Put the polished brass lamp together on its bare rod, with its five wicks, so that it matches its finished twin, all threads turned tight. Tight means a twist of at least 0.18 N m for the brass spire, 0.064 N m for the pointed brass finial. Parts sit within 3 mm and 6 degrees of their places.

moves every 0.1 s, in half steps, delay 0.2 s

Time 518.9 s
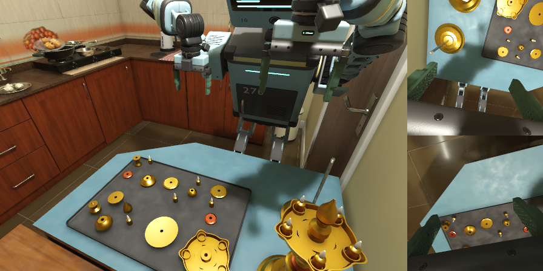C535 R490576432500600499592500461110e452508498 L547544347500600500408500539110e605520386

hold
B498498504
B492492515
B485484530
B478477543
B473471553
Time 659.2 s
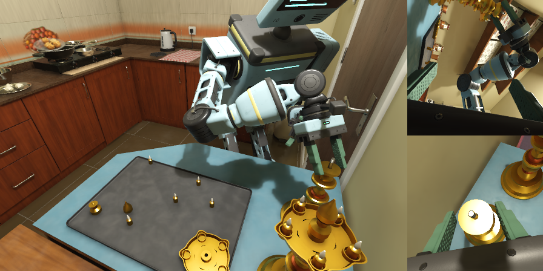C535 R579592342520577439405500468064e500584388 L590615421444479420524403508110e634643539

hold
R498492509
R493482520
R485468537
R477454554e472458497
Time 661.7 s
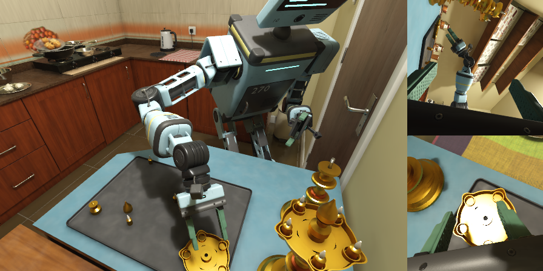C535 R503628316521577439405500468064e452579415 L590615421444479420524403508110e634643539

R498500499
hold
R500500500
R502506501500500500482
R505518503
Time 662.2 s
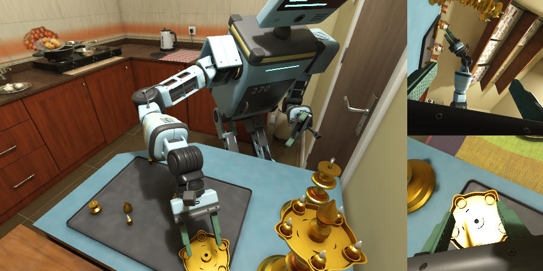C535 R501630314521577439405500468064e453580415 L590615421444479420524403508110e634643539

R507534504
R505546503e505508497
R502546501
R500536500
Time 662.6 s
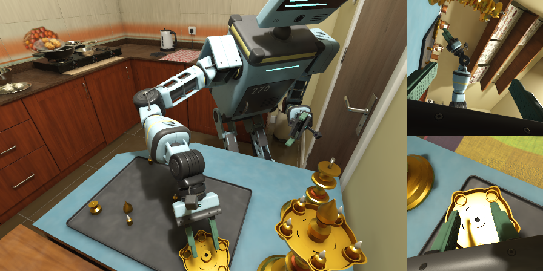C535 R502635315521577439405500468046e453581415 L590615421444479420524403508110e634643539

R501526502
hold
hold
hold
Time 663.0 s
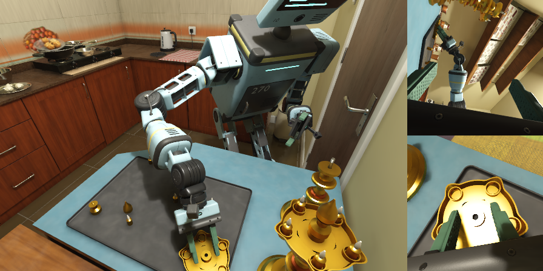C535 R502642315521577439405500468046e454583415 L590615421444479420524403508110e634643539

R500500500500502500460
R502502499500502500460
R502504499500500500460
R500502500500500500471
hold
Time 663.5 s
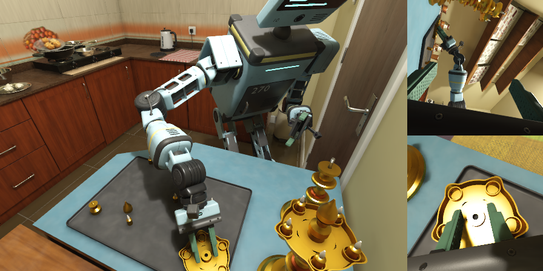C535 R502642315520577439405500469030e454584415 L590615421444479420524403508110e634643539

R500498500
R500484500
R501464502
R502432499
R503412503
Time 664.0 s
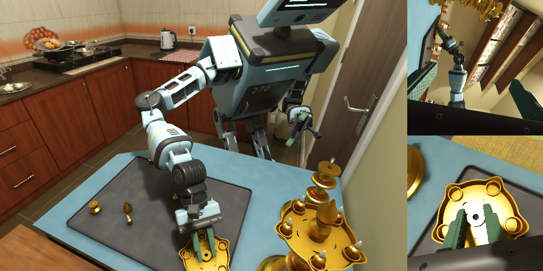C535 R502641315520577440405500469026e454582415 L590615421444479420524403508110e634643539

R514404513
R527408526
R546422542500498500500
R557432553
